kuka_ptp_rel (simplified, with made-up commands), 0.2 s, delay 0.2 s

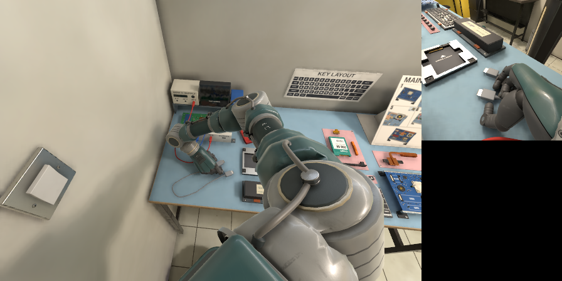R joints 54 40 -97 67 85 -101 -122, 361 -330 -3, -18 -52 -83, -96 27 4, 17, tips 18 24 106, 17 70 107, 7 44 74, -10 40 66, -21 39 60. Torso joints 809. Base. Head -42 55. Camera 106 -52 719, 42 -38 -82, -67 -74 0

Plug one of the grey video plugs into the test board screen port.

PTP_REL {A1 0.00, A2 0.04, A3 0.00, A4 0.07, A5 0.00, A6 0.01, A7 0.03}
GRIP(10.9)
SET_thumb({thumb_x 0.8, thumb_y 2.2, thumb_z 0.1})
SET_index({index_x 0.0, index_y -3.0, index_z 0.0})
